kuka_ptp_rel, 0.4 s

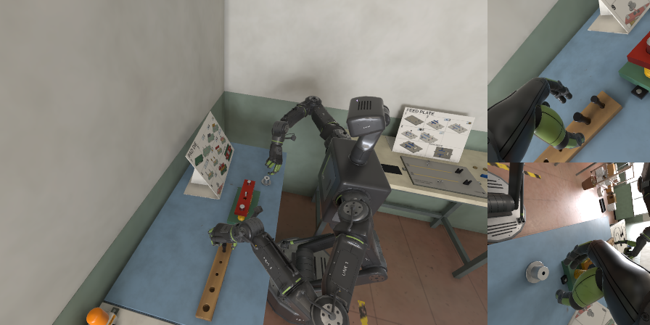R joints 106 72 -108 133 108 -52 -71, 340 -173 960, 42 6 -91, -43 89 -14, 46, tips 15 16 124, 24 77 125, 7 78 125, -10 40 66, -22 39 59. L joints 60 71 -59 118 64 -63 30, 473 277 945, 2 0 -100, -95 31 -2, 66, tips 15 -6 124, 24 -87 125, 6 -87 125, -10 -41 66, -21 -39 59. Torso joints 399. Base. Camera 363 718 1758, 10 -75 -66, -98 -18 6

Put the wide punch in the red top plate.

L: PTP_REL {A1 -0.17, A2 -0.12, A3 -0.08, A4 0.10, A5 -0.33, A6 0.07, A7 0.25}
L: GRIP(61.7)
L: SET_thumb({thumb_x -0.1, thumb_y -6.1, thumb_z 0.0})
L: SET_index({index_x -0.3, index_y 7.1, index_z 0.0})
L: SET_middle({middle_x 0.0, middle_y 5.9, middle_z 0.0})
